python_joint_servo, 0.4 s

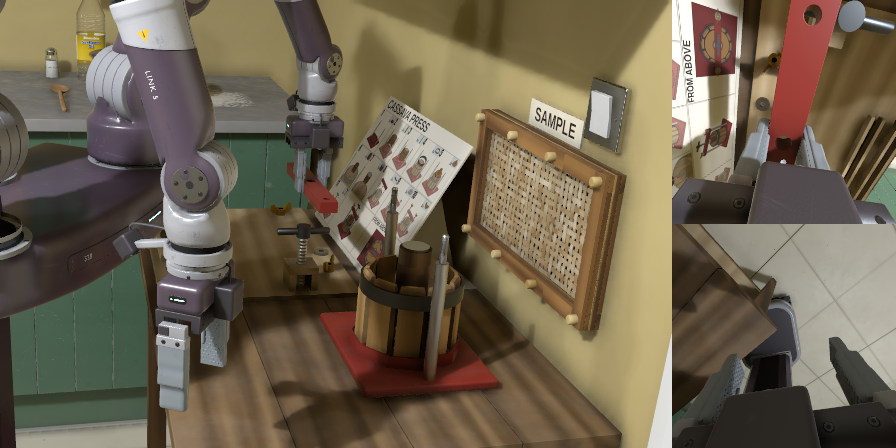R joints -7 -3 51 113 0 19 7, 311 -158 143, 0 0 -100, 0 -100 0, 94. L joints 65 24 28 93 0 34 -123, 228 546 155, -1 0 -100, -85 -52 0, 32. Torso joints 749. Base. Camera 653 -962 624, -23 92 -33, 96 26 7
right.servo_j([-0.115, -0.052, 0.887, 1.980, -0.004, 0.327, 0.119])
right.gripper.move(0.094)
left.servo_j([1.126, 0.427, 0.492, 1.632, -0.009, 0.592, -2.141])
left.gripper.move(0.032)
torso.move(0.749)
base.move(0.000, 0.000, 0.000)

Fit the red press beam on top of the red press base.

right.servo_j([-0.112, -0.053, 0.889, 1.982, 0.000, 0.324, 0.112])
left.servo_j([0.863, 0.432, 0.411, 1.550, -0.003, 0.740, -1.870])
left.gripper.move(0.000)
